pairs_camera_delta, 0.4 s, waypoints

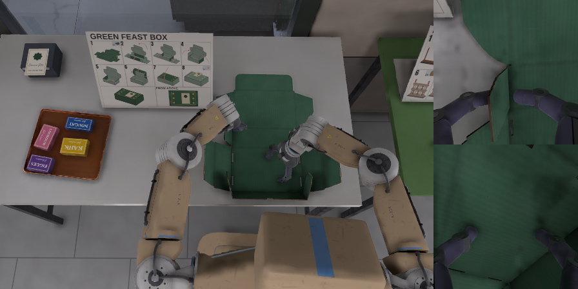R 207 80 1332, -26 43 86, 40 86 -31, 76, tips 0 -46 147, 0 47 147. L 47 -53 1347, 14 20 97, 99 -2 -14, 21, tips 0 17 130, 0 -20 131. Base. Camera 1297, 1 -34 -94

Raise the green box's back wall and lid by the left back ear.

R: position x=+1 y=+5 z=+10 rotation rx=+0.3 ry=+0.1 rz=-0.1 grip=-15 thumb thumb_x=+0 thumb_y=-1 thumb_z=+0 index index_x=+0 index_y=-9 index_z=+1 | L: position x=+9 y=-1 z=+1 rotation rx=+0.4 ry=-4.9 rz=+1.2 grip=-5 thumb thumb_x=+0 thumb_y=-4 thumb_z=+0 index index_x=+0 index_y=+1 index_z=+0 | base forward=+0 left=+0 turn_left=+0.0
